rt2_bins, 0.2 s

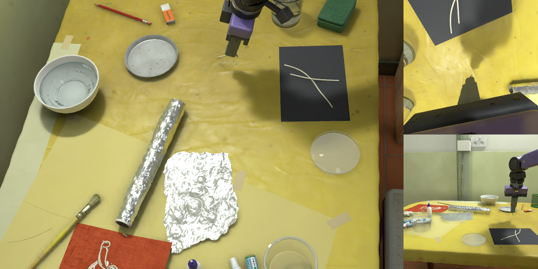R 378 701 805, 2 26 -97, -100 4 0, 0. Camera -418 543 1789, 49 17 -85, 15 -98 -10

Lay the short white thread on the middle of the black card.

0 122 93 128 128 128 128 255
